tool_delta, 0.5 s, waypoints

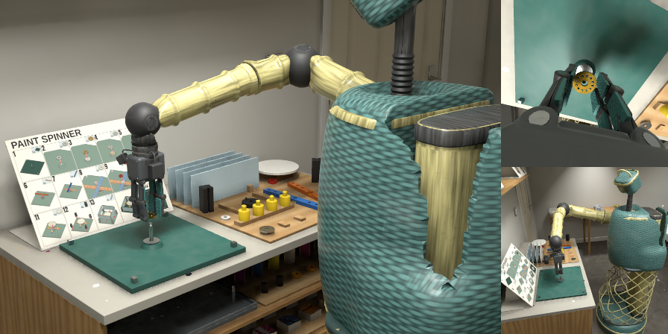R -261 619 1662, 0 100 0, 71 0 70, 36. Base. Camera 731, 0 29 96, 100 1 0

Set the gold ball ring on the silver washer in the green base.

R495499524500500500494 B500500500
